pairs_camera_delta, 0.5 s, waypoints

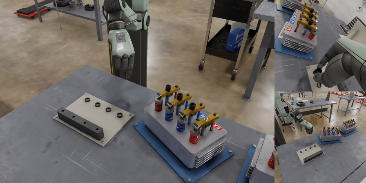R -40 -79 980, 1 81 59, 21 58 -79, 3, tips 19 41 149, 21 72 150, 8 54 75, -13 52 67. Base. Camera 703, -1 -79 -61

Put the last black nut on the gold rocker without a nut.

position x=+120 y=+34 z=-146 rotation rx=-0.5 ry=-10.2 rz=-8.0 grip=-3 thumb thumb_x=+1 thumb_y=+9 thumb_z=-3 index index_x=+1 index_y=-9 index_z=-3 middle middle_x=+0 middle_y=-1 middle_z=+1 ring ring_x=+0 ring_y=+0 ring_z=+0 | base forward=+0 left=+0 turn_left=+0.0
